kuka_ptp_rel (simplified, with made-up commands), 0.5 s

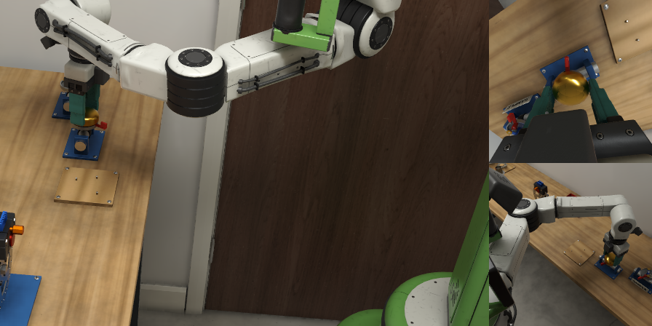R joints -55 83 89 88 -83 -90 151, 835 81 83, 0 0 -100, 7 100 0, 57. Torso joints 370. Camera 340 1433 936, 9 -83 -55, -97 -19 12

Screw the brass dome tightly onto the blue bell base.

PTP_REL {A1 0.07, A2 -0.86, A3 -0.97, A4 -0.09, A5 0.89, A6 -1.00, A7 -22.72}
GRIP(71.5)
